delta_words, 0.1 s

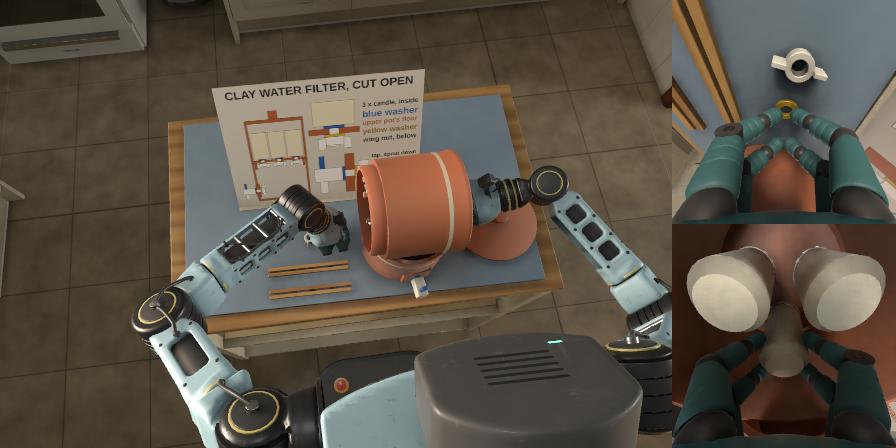R 172 910 329, -96 24 -15, -13 10 99, 35, tips 18 -25 131, 19 26 131, -19 24 130, -19 -23 130. L 0 1084 335, 31 95 3, -11 0 99, 7, tips 18 14 131, 19 -9 132, -19 -7 131, -19 7 131. Base. Camera 1941, 0 95 32, 100 0 0

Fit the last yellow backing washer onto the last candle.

R left 1 tipaway 0 close 15t499522492i503465484m503467485r503533485 L down 1 tipaway 0 close 7t500495498i500508496m500507496r500493496 B500500500
